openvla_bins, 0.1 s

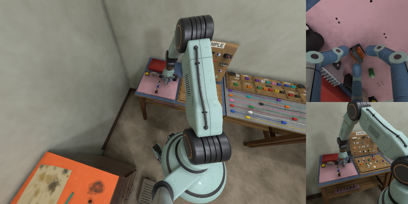R 123 -185 902, -1 49 87, -97 22 -13, 35, tips 0 -25 147, 22 13 147, -22 13 146. Base. Head -32 61. Camera 728, 0 -48 -87

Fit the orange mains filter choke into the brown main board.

128 129 130 128 128 128 63 128 128 128 128 128 128 128 128 128 128 128 128 128 128
